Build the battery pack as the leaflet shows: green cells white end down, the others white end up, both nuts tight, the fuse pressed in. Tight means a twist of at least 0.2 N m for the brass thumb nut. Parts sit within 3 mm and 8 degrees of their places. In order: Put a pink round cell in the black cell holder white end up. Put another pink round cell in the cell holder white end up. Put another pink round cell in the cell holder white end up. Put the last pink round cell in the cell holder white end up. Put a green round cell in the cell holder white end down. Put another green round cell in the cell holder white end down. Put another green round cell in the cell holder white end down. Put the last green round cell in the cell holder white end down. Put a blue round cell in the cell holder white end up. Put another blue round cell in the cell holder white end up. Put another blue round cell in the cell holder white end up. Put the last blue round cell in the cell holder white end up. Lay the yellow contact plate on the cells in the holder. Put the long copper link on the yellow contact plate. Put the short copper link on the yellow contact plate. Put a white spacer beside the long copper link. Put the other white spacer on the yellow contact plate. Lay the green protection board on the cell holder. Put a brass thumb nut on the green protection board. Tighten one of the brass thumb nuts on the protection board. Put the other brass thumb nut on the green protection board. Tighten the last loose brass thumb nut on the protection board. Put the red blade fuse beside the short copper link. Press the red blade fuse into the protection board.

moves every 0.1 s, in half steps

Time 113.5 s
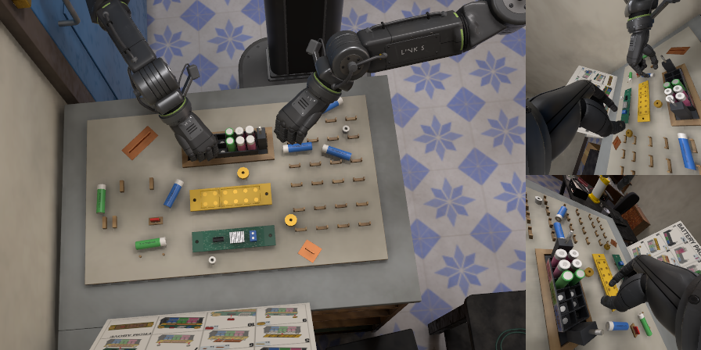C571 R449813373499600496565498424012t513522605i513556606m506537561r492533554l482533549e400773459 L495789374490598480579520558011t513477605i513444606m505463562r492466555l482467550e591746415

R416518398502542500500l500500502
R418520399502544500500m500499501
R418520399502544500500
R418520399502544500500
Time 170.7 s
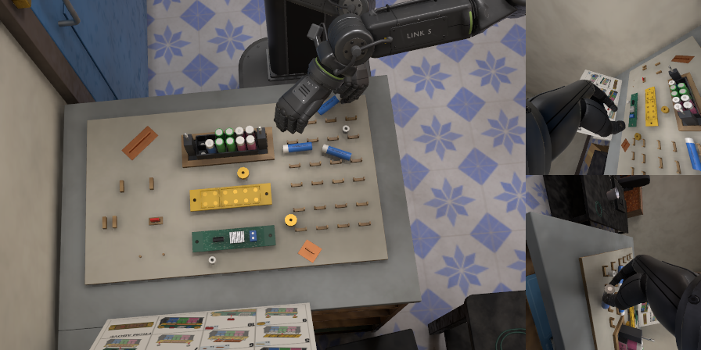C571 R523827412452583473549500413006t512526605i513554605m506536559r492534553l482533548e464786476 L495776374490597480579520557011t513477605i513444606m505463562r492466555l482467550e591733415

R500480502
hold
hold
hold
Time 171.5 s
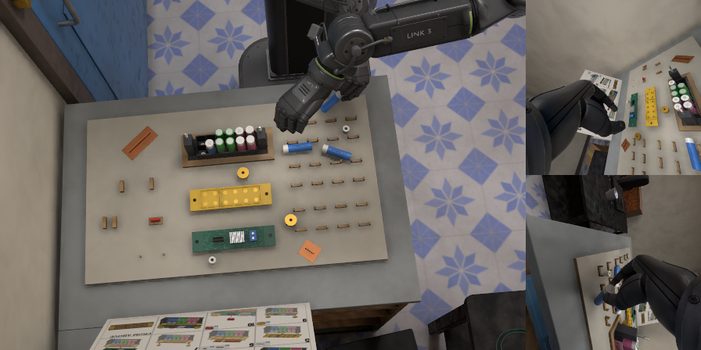C571 R523824412452583473549500413004t513528604i513554605m506536558r492534552l482534547e464786476 L495776374490597480579520557011t513477605i513444606m505463562r492466555l482467550e591732415

R496464501500500498500r500500498l500500498e502500509
R488442498503498494500m500500497r500500498l500501498e500500520
R478422496506494489500r500500498l501501498e498498534
R452412487512490482500m500500498r500500498e490496551
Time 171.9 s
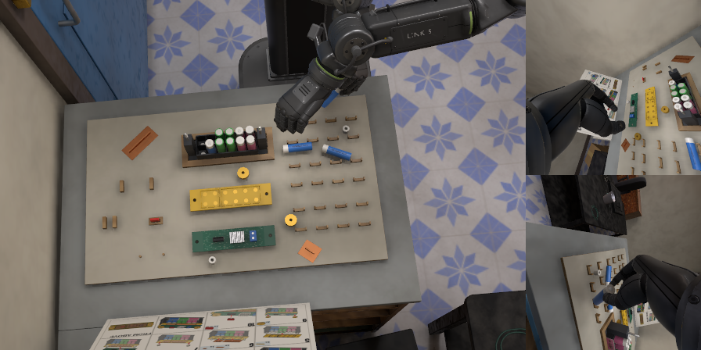C571 R521815412456586475550500414004t513528604i513553605m506537555r492534550l482534545e464786479 L495776374490597480579520557011t513477605i513444606m505463562r492466555l482467550e591733415

R423414477515488474500m500501498r500501498l500501498e481494557
R396432468518486471500e456498536
R379450460519484467500e417502498
R372468457521482467500e384502467
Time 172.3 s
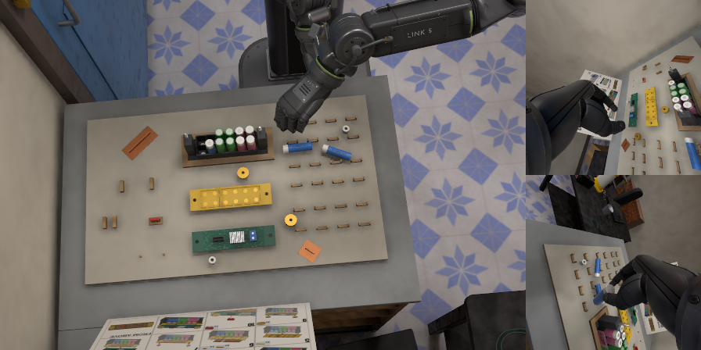C571 R505805406474595482558500418005t513528604i513553605m506537553r492535548l482535543e457785486 L496776374490597480579520557011t513477605i513444606m505463562r492466555l482467550e591732415

R372478457523482466500r500501499e352490443
R372484457525482466500e343476437
R374488457527482465500e326454432
R374488457529482465500e316428428
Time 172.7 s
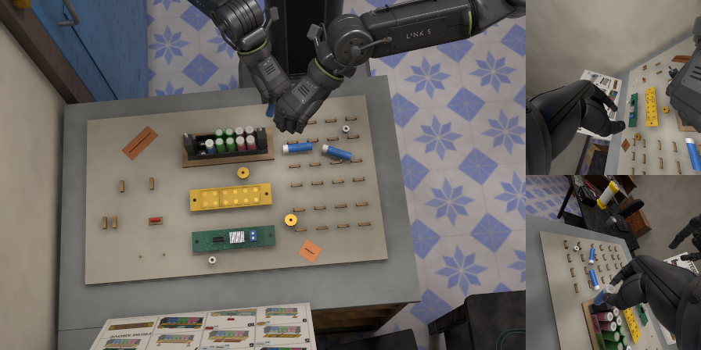C571 R485803399494600494566500425005t513528604i513553605m506538553r492536547l482535543e432782476 L495776374490597480579520557011t513477605i513444606m505463562r492466555l482467550e591732415

R372488457529482467500e327410434
R368488454530484469500
R368490454528488471500
R380492457523490476500
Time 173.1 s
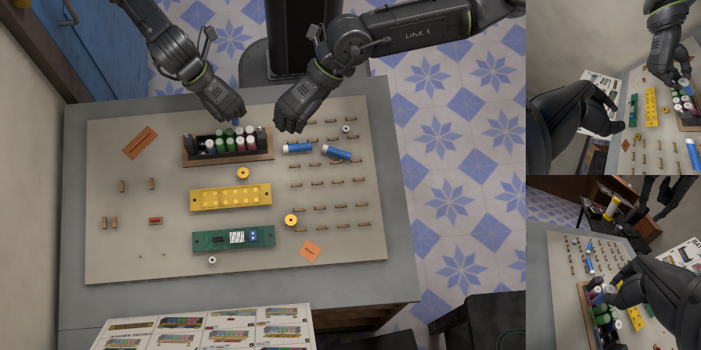C571 R464802392511599511573500432005t513528604i513553605m506538553r492536547l482535543e407769467 L495776374490597480579520557011t513477605i513444606m505463562r492466555l482467550e591733415

R397492464518492481500
R424496473513494486500
R446502484e481478484
R469504492e488484489
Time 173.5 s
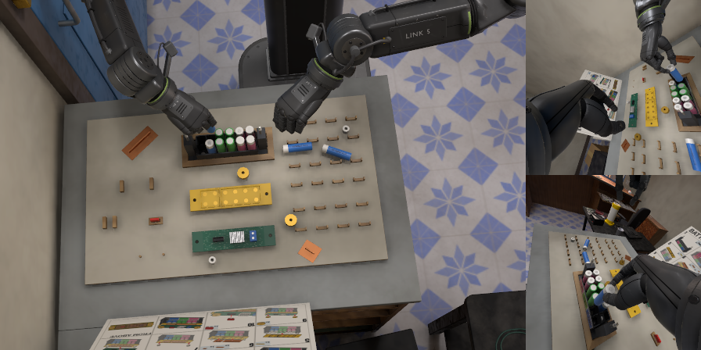C571 R451801388518597518575498434005t513528604i513553605m506538553r492536547l482535543e401763464 L495776374490598480579520557011t513477605i513444606m505463562r492466555l482467550e591733415

hold
hold
hold
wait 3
R506500503
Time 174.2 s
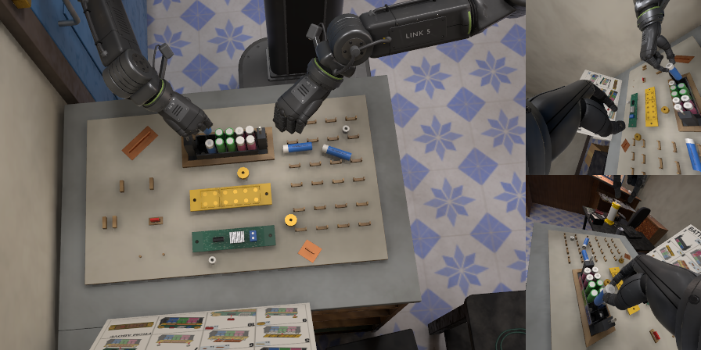C571 R450802388518597518575499434005t513528604i513553605m506538553r492536547l482535543e400761464 L495776374490598480579520557011t513477605i513444606m505463562r492466555l482467550e591732415

hold
hold
hold
hold
R501500504496500501500
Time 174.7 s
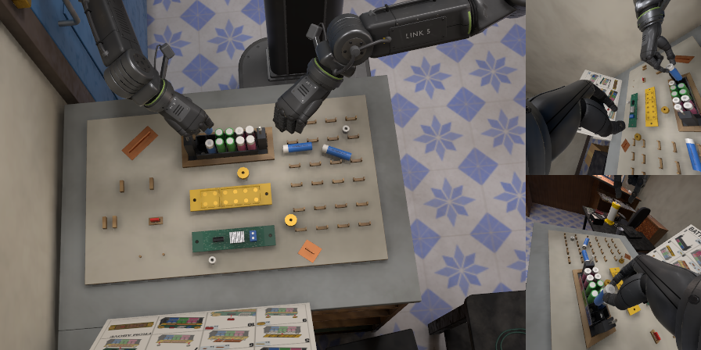C571 R451802388518597518575499434005t513528604i513553605m506538553r492536547l482535543e400761464 L495776374490598480579520557011t513477605i513444606m505463562r492466555l482467550e591732415

R503504505489500502500
R503514505
R501526504
R501536504
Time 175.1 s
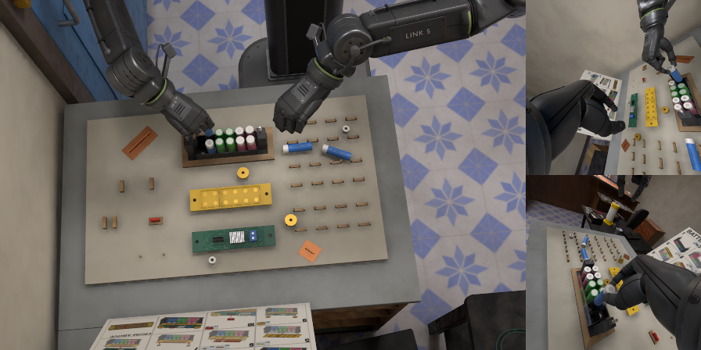C571 R451804388517598514575496434005t513528604i513553605m506538553r492536547l482535543e400762465 L495776374490598480579520557011t513477605i513444606m505463562r492466555l482467550e591732415

R502540502
R504538503
R502532502
R502522502
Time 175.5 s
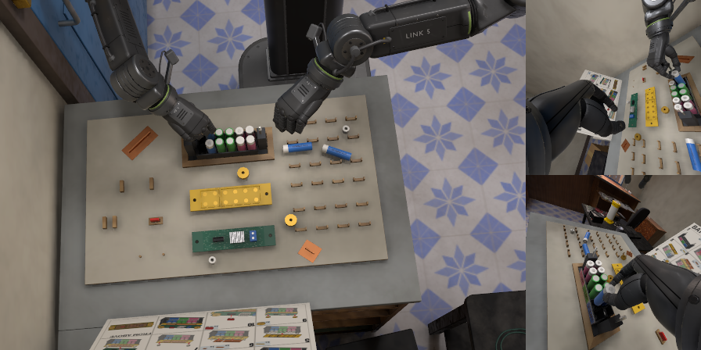C571 R451810388517598514575496434005t513528604i513553605m506538553r492536547l482535543e402764466 L495776374490598480579520557011t513477605i513444606m505463562r492466555l482467550e591732415

R502512502
R502506502
hold
hold
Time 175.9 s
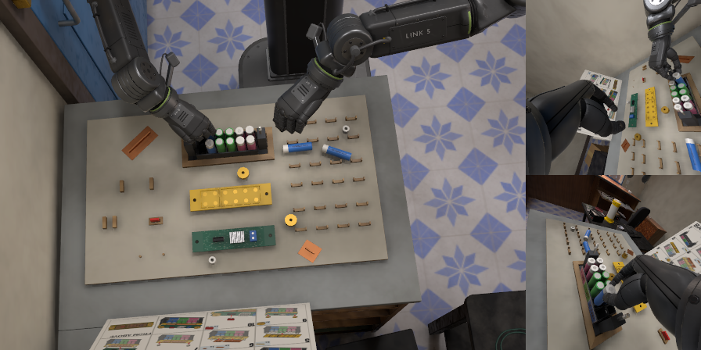C571 R451813388517598514575496434005t513528604i513553605m506538553r492536547l482535543e403765466 L495776374490598480579520557011t512477605i513444606m505463562r492466555l482467550e591732415

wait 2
R502500502
R502502500
R502504500
R502506500
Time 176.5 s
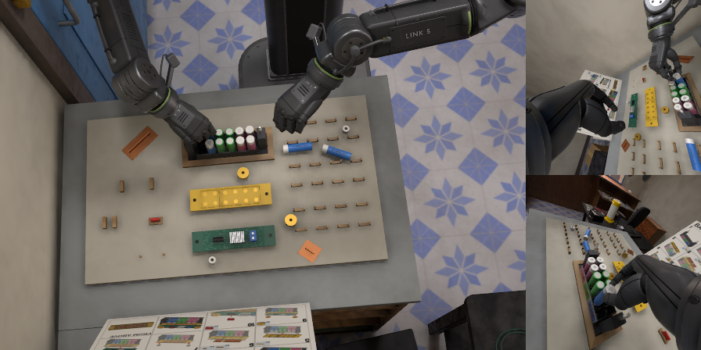C571 R451813388517598514575496434005t513528604i513553605m506538553r492536547l482535543e403765466 L495776374490598480579520557011t513477605i513444606m505463562r492466555l482467550e591732415

R502508502
R502510502
R502512502
R502512502
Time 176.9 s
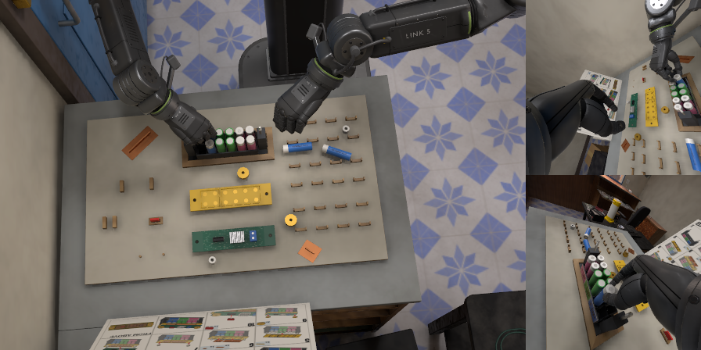C571 R451815388517598514575496434005t513528604i513553605m506538553r492536547l482535543e404765466 L495776374490598480579520557011t513477605i513444606m505463562r492466555l482467550e591732415

R502512502
R502512502498500502500
R502512502
R502512502
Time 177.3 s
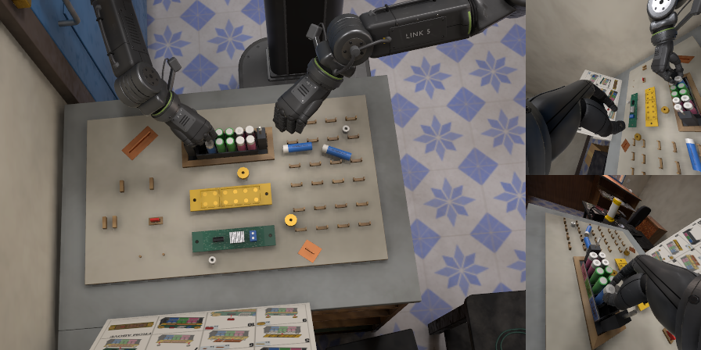C571 R450818388516598513576496435005t513528604i513553605m506538553r492536547l482535543e404766466 L495776374490598480579520557011t513477605i513444606m505463562r492466555l482467550e591732415

R502508502
hold
hold
hold
Rt501514495i502486495
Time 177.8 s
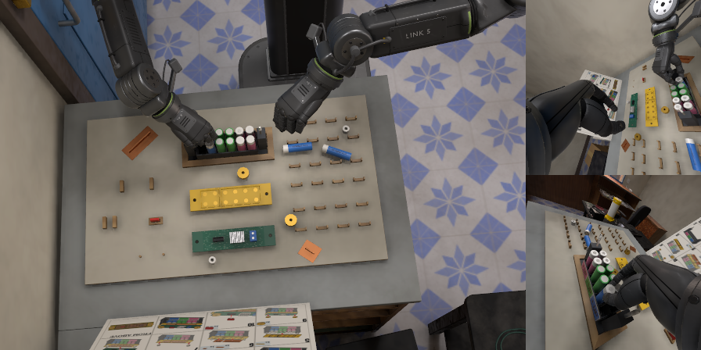C571 R450819388516598513575496434005t513528604i513553605m506538553r492536547l482535543e405766466 L495776374490598480579520557011t513477605i513444606m505463562r492466555l482467550e591732415

Rt501505499i501495499
Rt500499500i500501500
Rt500499500i500501500
Rt500498500i500502500
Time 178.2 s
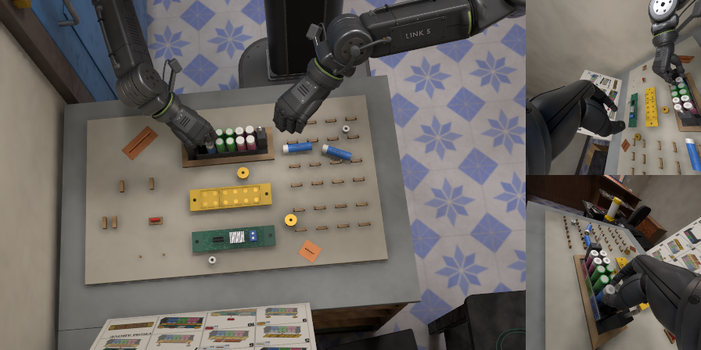C571 R450819388516598513575496434007t513526605i513555605m506538553r492536547l482535543e405766466 L495776374490598480579520557011t513477605i513444606m505463562r492466555l482467550e591732415

hold
hold
hold
R502496502t500498500m500499503r500500501l500498502 L504498501
R502484502m500500505r500497503l500499502 L511492494
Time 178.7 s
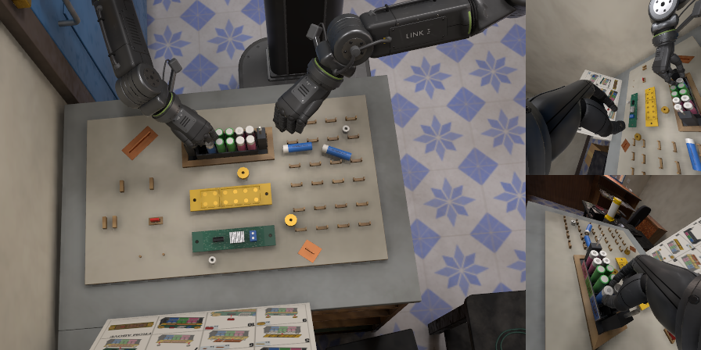C571 R450819388516598513575496435009t513525605i513556605m506537554r492536548l482535543e405766466 L495776374490598480579520557011t513477605i513444606m505463562r492466555l482467550e591732415

R504466503r500498505l500498505 L524484482
R508442502500508500500m500500502r500500504 L543472468
R518422501500516500500m499500502r500500503l500500502 L560464452
R541414500502528500500l501500501 L572460445
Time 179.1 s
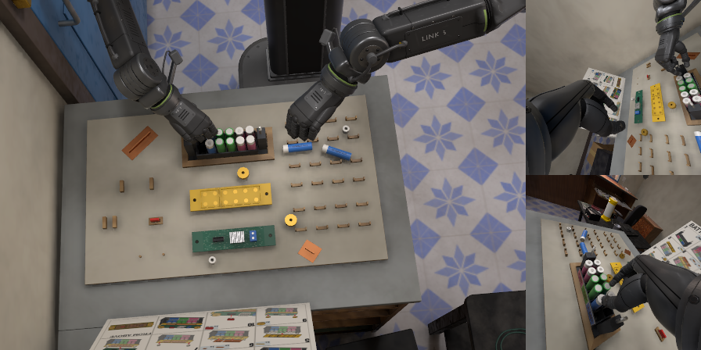C571 R452809387517598512572496430011t513523604i513556605m505537558r492534553l482533548e403764467 L502772368490598480579520557011t512477605i513444606m505463562r492466555l482467550e595729416

R567418499502536500500r500500502l501500501 L572464445
R593440495502544502500m500500502r500500502l501499502e542538492 L558480454
R607462492500550502500e572558487 L540496471
R614482491500554500500m500500502r500500501l500500501e596570490 L523502484
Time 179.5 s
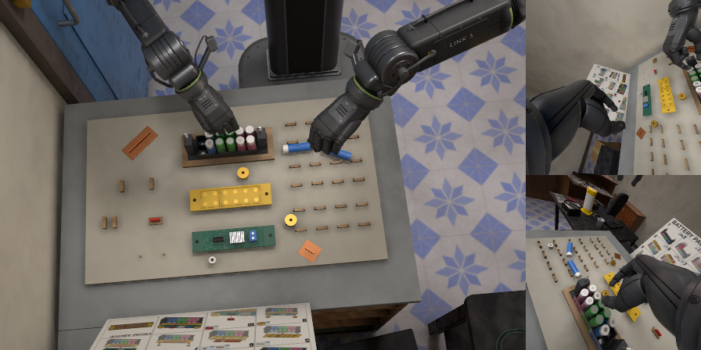C571 R467800386518598509552498415011t513523604i513556605m505537560r492534555l482532550e407769466 L511769360490598480579520557011t512477605i513444606m505463562r492466555l482467550e600724417

R616496492500556500500m500500502e614572491
R615504494500556500500
R615508494500558500500
R615510494500558500500
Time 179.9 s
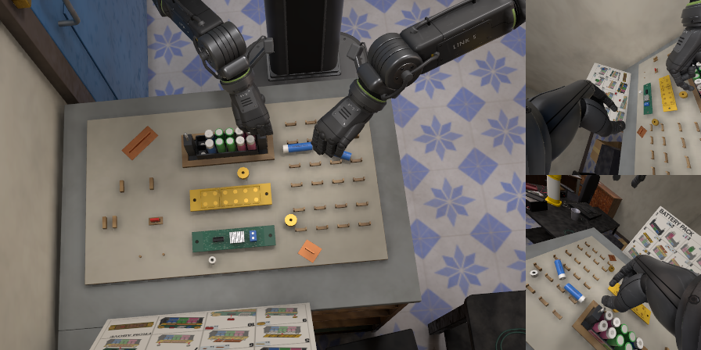C571 R486801385520598504522499403011t513523604i513556605m505537562r492534555l482533550e427780465 L512769360490598480579520557011t512477605i513444606m505463562r492466555l482467550e600724417

R615514494500558502500e636536490
R615524494500556502500e623522483
R611536493500554502500e620512489
R601556495500550500500e616506498
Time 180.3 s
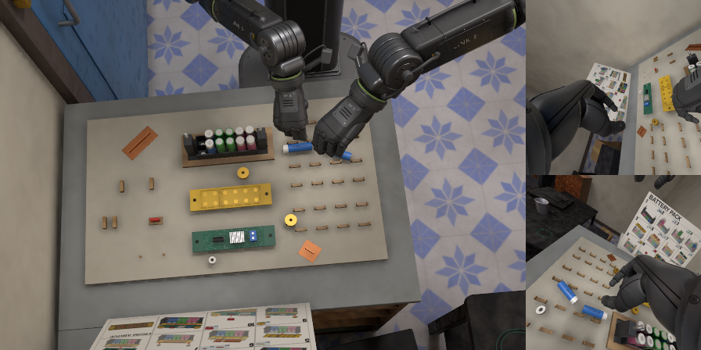C571 R504806383520598498490500400011t513523604i513556605m505537562r492534555l482533550e448785463 L512769360490597480579520558011t512477605i513444606m505463562r492466555l482467550e600724417

R586574496500546500500e605502504
R565586500500540502500e568498495
R542588502500532502500e539496489
R520576502500522500500e518496489
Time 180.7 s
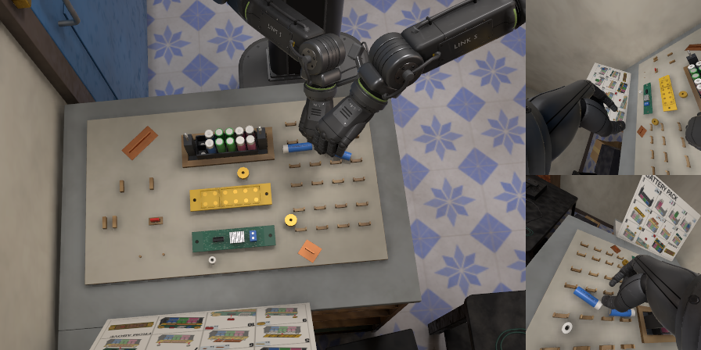C571 R514817382518598494470500405011t513523604i513556605m505537562r492534555l482533550e462785463 L512769360490597480579520557011t512477605i513444606m505463562r492466555l482467550e600724417

R506558501500514500500e502498488
R499534504e496498489
hold
hold
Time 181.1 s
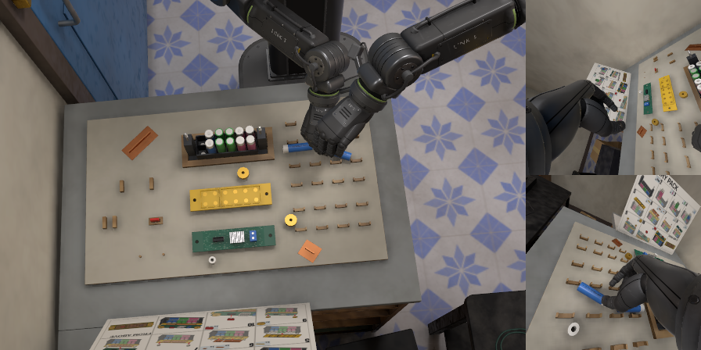C571 R515825382518598493464500407011t513523604i513556605m505537562r492534555l482533550e462785462 L512769360490597480579520557011t512477605i513444606m505463562r492466555l482467550e600724417

hold
R500500502
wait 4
R498498502
R496498501 L495500503
hold
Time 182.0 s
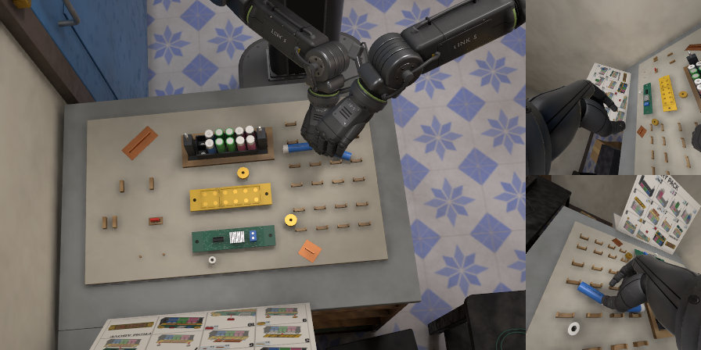C571 R515825382518598493464500407011t513523604i513556605m505537562r492534555l482533550e462785461 L512769360490597480579520557011t512477605i513444606m505463562r492466555l482467550e600724417

hold
hold
L497498504
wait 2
R498510502t500498500i500502500
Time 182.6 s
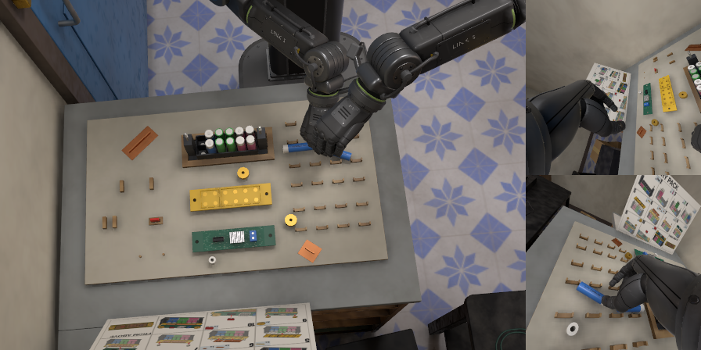C571 R515825382518598493464500407011t513523604i513556605m505537562r492534555l482533550e462785462 L511769360490597480579520557011t512477605i513444606m505463562r492466555l482467550e600724417

R498522502
R498534502i500501500
R498540502
R498536502
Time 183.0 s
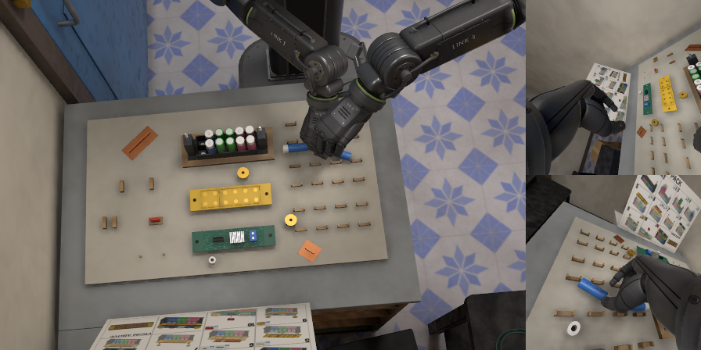C571 R515830382518598493464500407013t512521605i513558605m505537562r492534555l482533550e462785462 L511769360490597480579520557011t512477605i513444606m505463562r492466555l482467550e600724417

R498528502
R500516502
R500508502
hold
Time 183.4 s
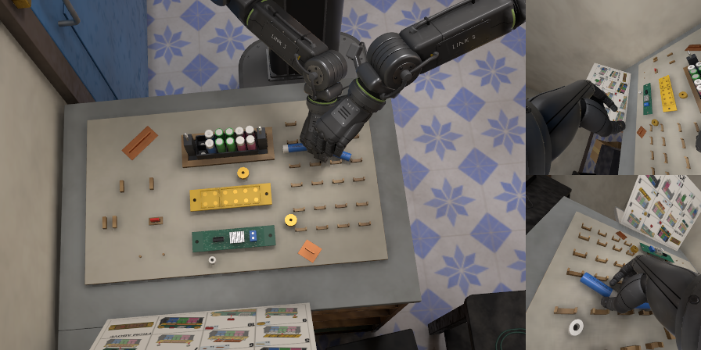C571 R515834382518598493464500407013t512521605i513557605m505537562r492534555l482533550e462785462 L511769360490597480579520557011t512477605i513444606m505463562r492466555l482467550e600724417

hold
hold
Rt500503500i500497500
Rt500506500i500495500
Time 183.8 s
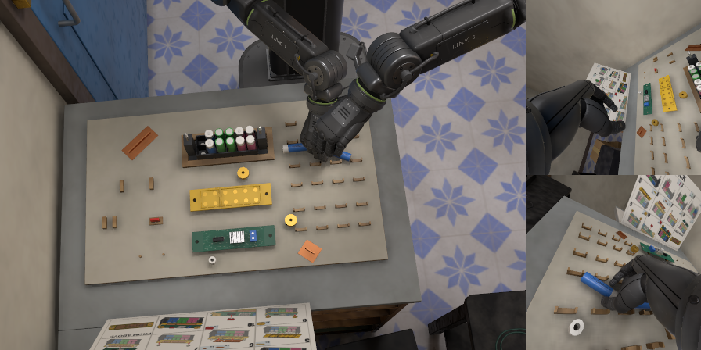C571 R515834382518598493464500407013t513521605i513557605m505537562r492534555l482533550e462785462 L511769360490597480579520557011t512477605i513444606m505463562r492466555l482467550e600724417

Ri500495500
Rt500505500i500495500
Rt500501500i500498500
Rt500503499i500497499m500500499
R498498502m500500498r500500499l500500499
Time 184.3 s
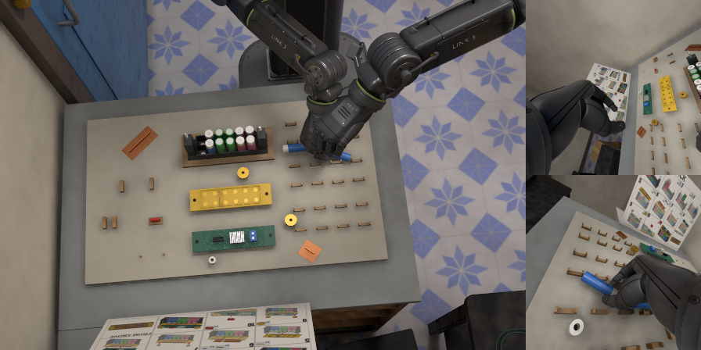C571 R515834382518598493464500407007t512525605i513553606m505537562r492534555l482533550e462785462 L511769360490597480579520557011t512477605i513444606m505463562r492466555l482467550e600724417

R498494502t500505499i500495499r500500498l500500498
R500488502
R500478502m500500499
R500470502
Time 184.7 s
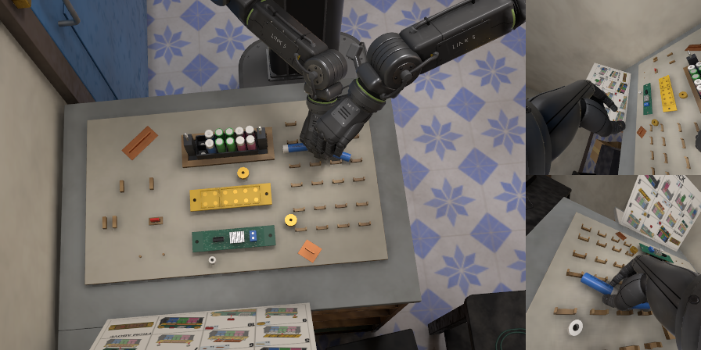C571 R515833382518598493464500407007t512525605i513553606m505537560r492534553l482533548e462785462 L511769360490597480579520557011t512477605i513444606m505463562r492466555l482467550e600724417

R500466502
R498466502
R498472502
R498478502
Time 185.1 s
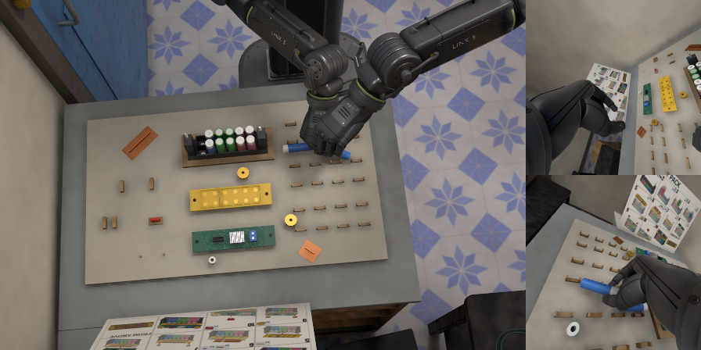C571 R515827382518598493464500407007t512525605i513553606m505537560r492534553l482533548e462785462 L511769360490597480579520557011t512477605i513444606m505463562r492466555l482467550e600724417

hold
hold
R500496502
hold
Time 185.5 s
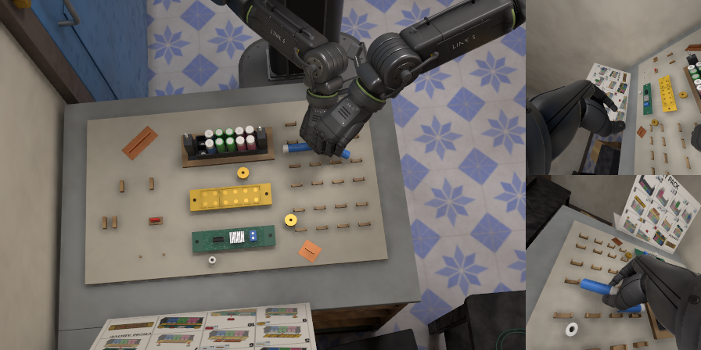C571 R515826382518598493464500407007t512525605i513553606m505537560r492534553l482533548e462785462 L511769360490597480579520557011t512477605i513444606m505463562r492466555l482467550e600724417

hold
hold
Rt501509498i501492498m500500499r500501499l500501499
R500496502t502510497i502490497m500500497r500500498l501501498
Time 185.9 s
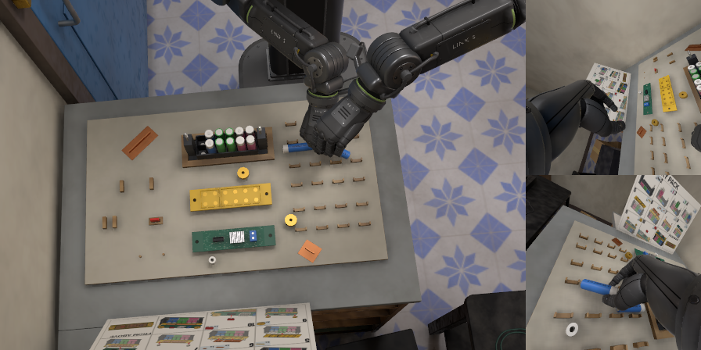C571 R515826382518598493464500407006t512526605i513552606m505537560r492534553l482533548e462785462 L511769360490597480579520557011t512477605i513444606m505463562r492466555l482467550e600724417

R500484502t502511497r500500498
R497468504498500502500i502489497r500500498l500500498
R495450503492498511500t501510497m500500497r500500498l500500498
R489434504486494520500r500500498
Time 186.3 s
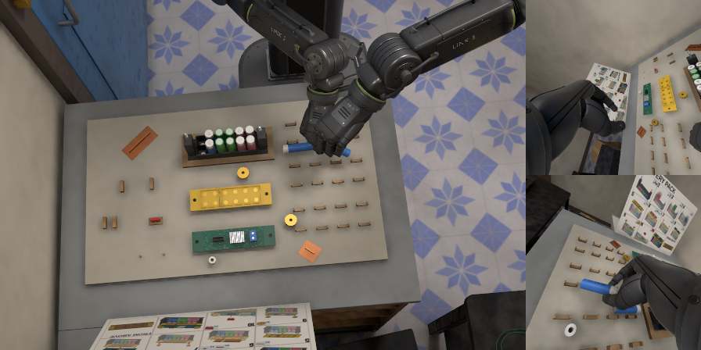C571 R515822382516598492464498407006t513526605i513552606m505537557r492534550l482534545e462785462 L511769360490597480579520557011t512477605i513444606m505463562r492466555l482467550e600724417

R475422503482488531500e499502506
R456418504480484539500t501512497i502488496m500500498r499501498l500501499e504504523
R436428506483480544500t501515496i502486495l500501499e490506531
R419444507485476548500t501516495i502484494m500501498e473506534
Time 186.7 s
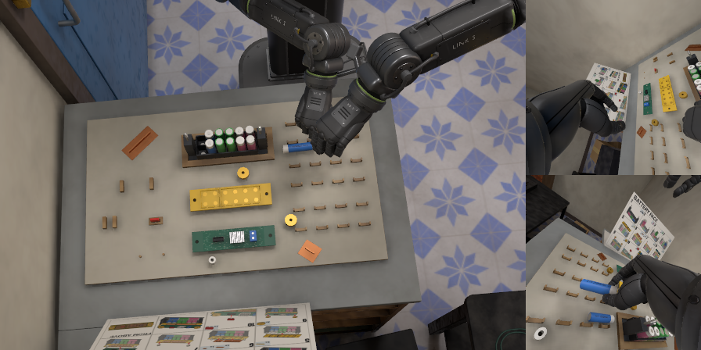C571 R508809382499598482474482405005t512526605i514552606m505537554r491535548l482534544e462785465 L511769360490597480579520557011t512477605i513444606m505463562r492466555l482467550e600724417

R405464506488472551500t502518494i502482493r500501499l500501499e460506537
R399478505490470551500t503520493i503481492e451504542
R395488504494468552500t503521492i504480492r500501499e435500530
R395494504498468553500
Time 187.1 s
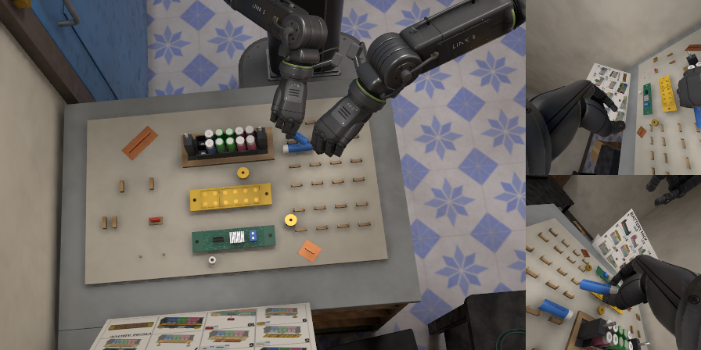C571 R494804382478594475494473404005t512527605i514551606m505538553r491536547l482535543e453786471 L511769360490597480579520557011t512477605i513444606m505463562r492466555l482467550e600724417

R397498505502470553500
R398498503504474552500t506520493i496480491e432492515
R396500502509478551500e456494526
R396500502511484549500t511518493i497479490e475496534
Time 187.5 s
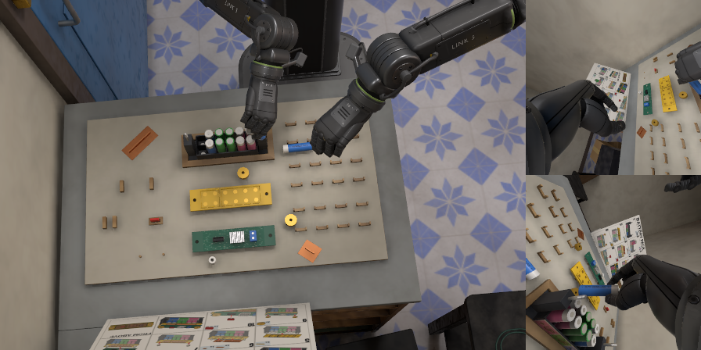C571 R476804382455584470518476405004t508528604i516551606m505538553r491536547l482535543e441785474 L511769360490598480579520557011t512477605i513444606m505463562r492466555l482467550e600724417

R395500504513488547500t509521492i504481492e488496532
R398500503514494543500e498498530
R406502502515500538500t501521492e506500522
R418502503514504531500e511500514
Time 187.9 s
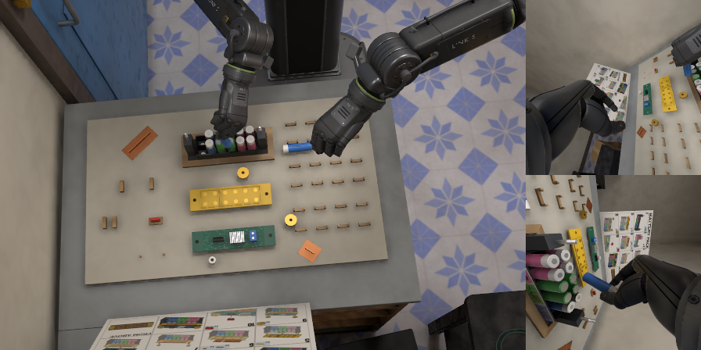C571 R458803382437572473529490405005t518527605i513551606m505538552r491536547l482535543e439784480 L511769360490597480579520557011t512477605i513444606m505463562r492466555l482467550e600724417

R436506502510506522500t498520492e509500508
R456508504508506514500e504500503
R475506503e500500498
Rt499517494i503483493
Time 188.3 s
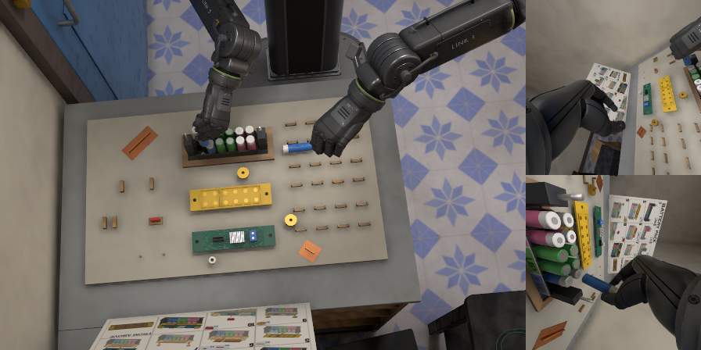C571 R448804382428566479528499404005t516527605i513551606m505538552r491536547l482535543e440784481 L511769360490598480579520557011t512477605i513444606m505463562r492466555l482467550e600724417

Rt498511497i502488496
R500500502500500502500t498509497i501490497
hold
hold
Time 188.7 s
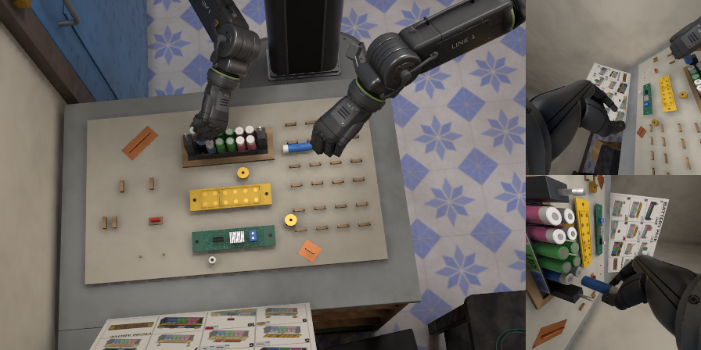C571 R447805383427565479527500404006t514526605i513552606m505538552r491536547l482535543e440784481 L511769360490597480579520557011t512477605i513444606m505463562r492466555l482467550e600724417

R500498502
hold
hold
R500500502501500504500
R500502500502500509500
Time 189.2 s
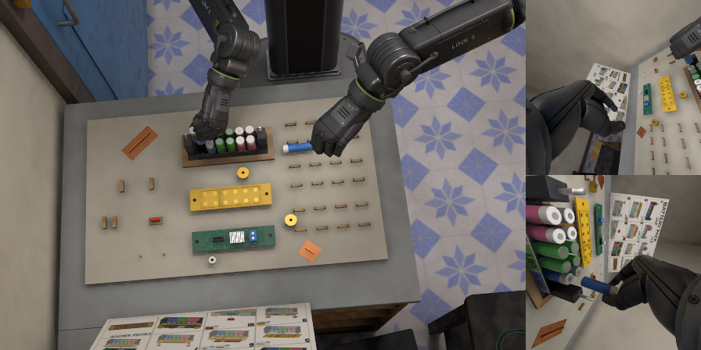C571 R447805382426564479527500404006t513526605i513552606m505538552r491536547l482535543e440784481 L511769360490597480579520557011t512477605i513444606m505463562r492466555l482467550e600724417

R500502500504500511500
R500502500504500511500
R500502500502500511500
R500506500500500508500
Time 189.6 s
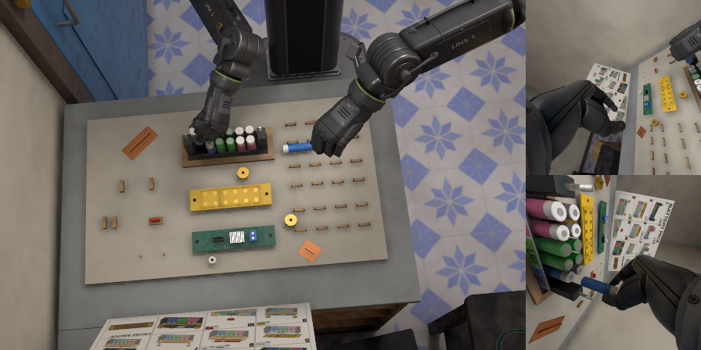C571 R446805382423560481527504404006t513526605i513552606m505538552r491536547l482535543e441784479 L511769360490597480579520557011t512477605i513444606m505463562r492466555l482467550e600724417

R500516502
R500528502
R500538502
R500540502
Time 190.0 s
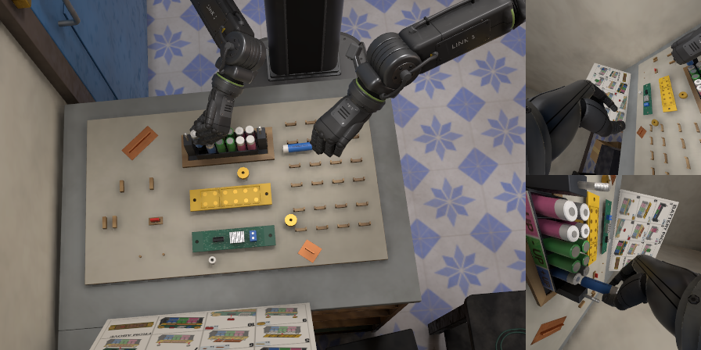C571 R446809382421558481527504404006t513526605i513552606m505538552r491536547l482535543e441784480 L511769360490597480579520557011t512477605i513444606m505463562r492466555l482467550e600724417

R500536502
R500528502
R500518502
R500510502
